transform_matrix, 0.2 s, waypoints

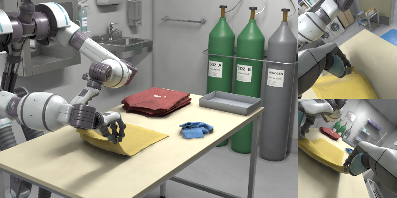R 837 -183 111, 0 42 -91, 0 91 42, 0, tips 21 48 154, 30 65 155, 6 63 154. L 600 -143 106, 0 0 -100, 2 100 0, 1, tips 22 -44 154, 30 -66 156, 6 -65 155. Base. Camera 1883 -1396 764, -56 77 -29, 81 59 0
right matrix: -1.000 0.003 0.000 0.837 0.003 0.906 0.422 -0.183 0.001 0.422 -0.906 0.111; gripper: 0.000; thumb: 0.021 0.048 0.154; index: 0.030 0.065 0.155; middle: 0.006 0.063 0.154
left matrix: -1.000 0.015 0.000 0.600 0.015 1.000 0.002 -0.143 0.000 0.002 -1.000 0.106; gripper: 0.001; thumb: 0.022 -0.044 0.154; index: 0.030 -0.066 0.156; middle: 0.006 -0.065 0.155
base: 0.000 0.000 0.000

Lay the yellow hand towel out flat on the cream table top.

right matrix: -1.000 0.003 0.002 0.838 0.003 0.902 0.431 -0.200 -0.001 0.431 -0.902 0.096; thumb: 0.023 0.068 0.147; index: 0.029 0.051 0.150; middle: 0.007 0.059 0.152
left matrix: -1.000 0.014 0.003 0.600 0.014 1.000 0.000 -0.156 -0.003 0.000 -1.000 0.092; gripper: 0.000; thumb: 0.023 -0.065 0.147; index: 0.029 -0.051 0.150; middle: 0.007 -0.059 0.152
